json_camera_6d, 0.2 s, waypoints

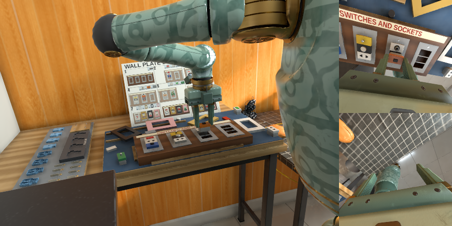R 716 -65 856, 9 94 34, 99 -4 -14, 110. L 116 31 793, 9 93 35, 97 -16 19, 38. Base. Camera 408, -8 -93 -34
{"right": {"position": [0.716, -0.065, 0.856], "rotation": [0.119, -0.352, 0.928, 0.989, -0.039, -0.141], "gripper": 0.110}, "left": {"position": [0.116, 0.031, 0.793], "rotation": [-0.228, -0.319, 0.920, 0.970, -0.159, 0.185], "gripper": 0.038}, "base": [0.000, 0.000, 0.000]}

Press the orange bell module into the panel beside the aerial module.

{"right": {"position": [0.716, -0.065, 0.855], "rotation": [0.118, -0.354, 0.928, 0.989, -0.040, -0.141], "gripper": 0.110}, "left": {"position": [0.116, 0.037, 0.794], "rotation": [-0.228, -0.321, 0.919, 0.970, -0.160, 0.185], "gripper": 0.027}, "base": [0.000, 0.000, 0.000]}
